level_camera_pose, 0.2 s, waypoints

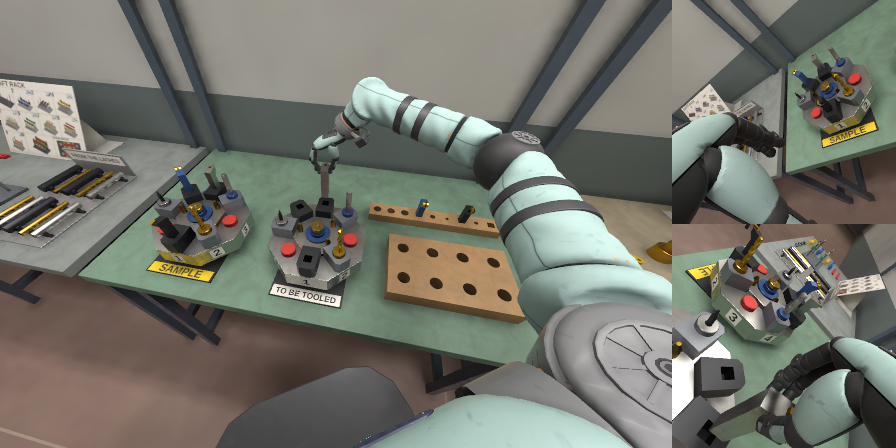R -22 352 523, 0 100 0, -98 0 19, 15, tips 13 25 104, 21 53 105, 6 53 105. L -390 158 41, 0 100 0, 33 0 -95, 81, tips 13 10 103, 18 -89 104, 3 -90 105. Base. Head -19 44. Camera 1433, 2 74 67, 100 -2 0
R494588381500600500402500519015t500500500i500500500m500500500 L402540260500600500533500405081t500500500i500500500m500500500 B500500500 E500500

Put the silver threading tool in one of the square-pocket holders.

R494592381500600500402500518000t501513496i499493498m499494497 L403539260500600500533500405081
